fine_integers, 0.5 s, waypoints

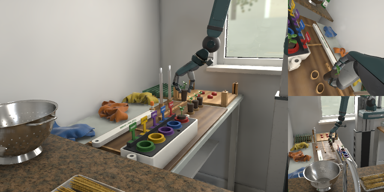R 212 -483 165, -8 -4 -100, 39 -92 1, 26, tips 15 25 124, 21 65 125, 4 66 125. Base. Camera 1188 -27 427, -79 -56 -26, -57 82 -4
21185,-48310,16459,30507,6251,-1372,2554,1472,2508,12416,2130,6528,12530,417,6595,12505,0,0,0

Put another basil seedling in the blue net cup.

38972,-43107,21125,28846,11441,-1277,1027,1502,3018,12324,2109,6183,12446,423,6421,12446,3,0,1
